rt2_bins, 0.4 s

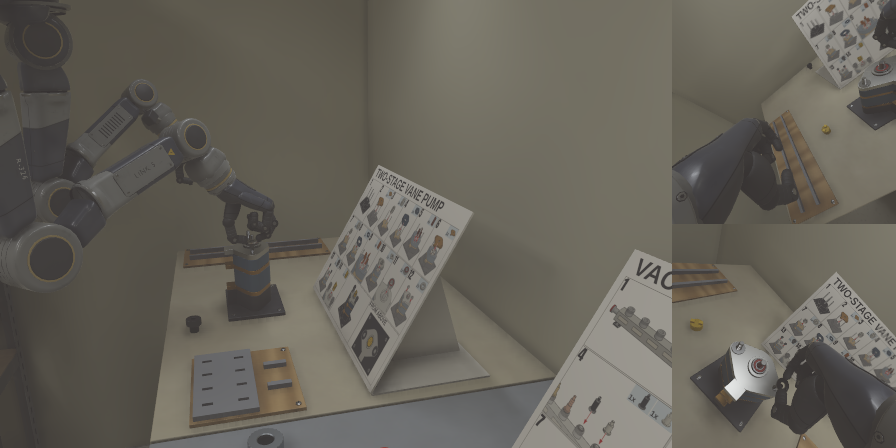R 444 42 992, 0 0 -100, 96 26 0, 8, tips 18 30 107, 18 61 109, 6 45 63, -10 43 56, -22 42 51. L 348 343 1053, 1 0 -100, -100 0 -1, 17, tips 17 -25 107, 17 -70 107, 6 -44 74, -10 -40 66, -22 -39 59. Base. Camera 383 -959 1308, 21 94 -27, 97 -22 -2

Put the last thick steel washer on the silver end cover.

0 128 129 127 128 128 128 255 128 128 128 128 128 128 128 128 128 128 128 128 128 128 128 128 128 128 128 128 128 210 128 128 128 128 128 128 128 128 128 128 128 128 128 128 128 128 128 128
